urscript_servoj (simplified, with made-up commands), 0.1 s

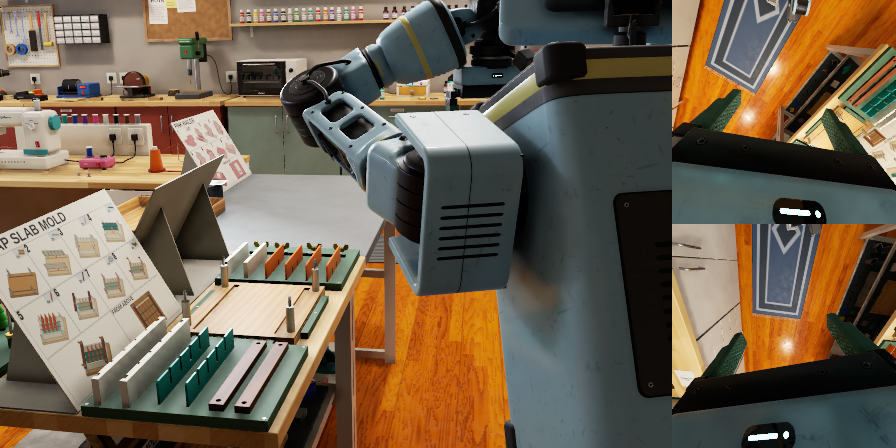R joints 4 136 48 115 -43 88 -129, 359 -242 401, 0 0 -100, 0 100 0, 110. L joints 123 20 -62 109 -67 115 -83, 359 68 372, 0 0 -100, 0 100 0, 110. Torso joints 445. Base. Camera -738 507 555, 95 -16 -26, -17 -98 -2
right: servoj([0.0693, 2.3682, 0.8386, 2.0122, -0.7430, 1.5374, -2.2471])
right: rq_move(0)
left: servoj([2.1525, 0.3557, -1.0863, 1.9107, -1.1776, 2.0131, -1.4507])
left: rq_move(0)
set_torso([0.445])
set_base([0.000, 0.000, 0.0000])

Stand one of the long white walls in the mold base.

right: servoj([0.0709, 2.3699, 0.8403, 2.0144, -0.7415, 1.5358, -2.2440])
left: servoj([2.1523, 0.3588, -1.0848, 1.9144, -1.1752, 2.0133, -1.4496])
set_base([0.041, -0.023, 0.0795])
